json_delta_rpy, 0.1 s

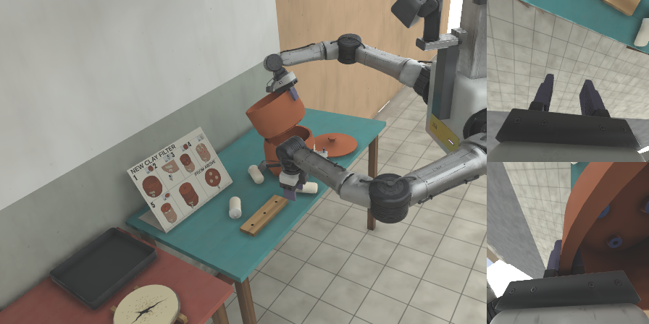R 528 -452 369, -40 24 -88, 77 -43 -47, 10. L 610 92 272, 1 -17 -99, -53 -84 14, 46. Base. Camera 703 1226 1086, 4 -86 -51, -99 3 -14

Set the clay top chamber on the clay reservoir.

{"right": {"position": {"x": -5.7, "y": 3.2, "z": -6.0}, "rotation": {"roll": -0.9, "pitch": -1.4, "yaw": 0.0}, "grip": 0.00}}
